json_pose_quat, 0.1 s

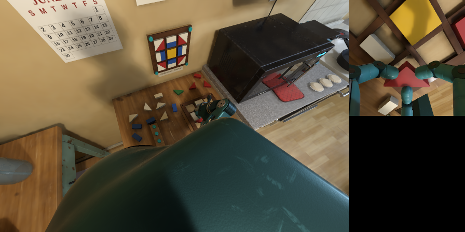R 175 -404 57, 0 -1 -100, -100 1 0, 30, tips 0 -23 136, 20 11 136, -20 12 137. Base. Head -46 62. Camera 74 -46 742, 32 -33 -89, -72 -69 0
{"arm": {"position": [0.175, -0.404, 0.057], "rotation": [0.001, 0.704, -0.710, 0.003], "gripper": 0.030, "thumb": [0.000, -0.023, 0.136], "index": [0.020, 0.011, 0.136], "middle": [-0.020, 0.012, 0.137]}, "base": [0.000, 0.000, 0.000], "head": [-0.805, 1.089]}

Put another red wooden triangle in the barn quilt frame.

{"arm": {"position": [0.172, -0.407, 0.052], "rotation": [-0.001, 0.665, -0.747, -0.001], "gripper": 0.016, "thumb": [0.000, -0.011, 0.128], "index": [0.003, 0.002, 0.123], "middle": [-0.003, 0.002, 0.125]}}
